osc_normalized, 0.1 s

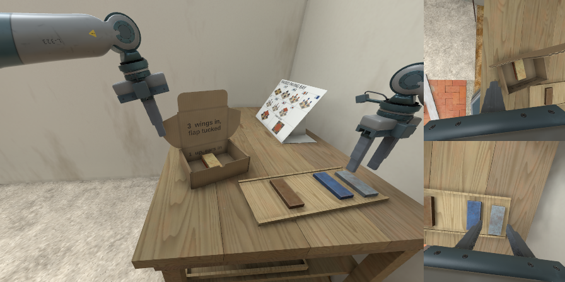R 455 -543 88, 0 0 -100, 1 -100 0, 68. L 602 83 183, 5 -19 -98, 14 -97 19, 0. Base. Head -8 28. Camera 144 -14 389, 87 -12 -48, -14 -99 0

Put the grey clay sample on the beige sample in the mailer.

[-0.002, -0.006, -0.039, 0.000, 0.000, 0.000, -0.07, 0.000, 0.000, 0.000, 0.000, 0.000, 0.000, 1.00, 0.000, 0.000, 0.000, 0.000, 0.000]
